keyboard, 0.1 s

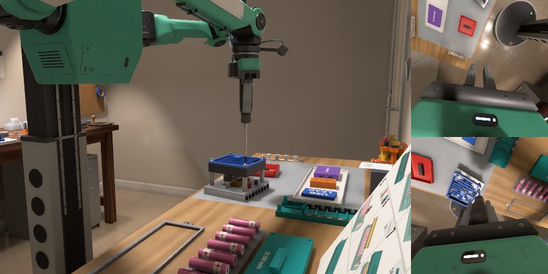R 101 63 903, -1 100 1, 9 1 -100, 29. L 107 -133 1275, -1 100 -1, -98 0 18, 18. Base. Camera 309, 0 15 99, 100 1 0

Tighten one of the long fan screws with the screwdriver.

R> x29
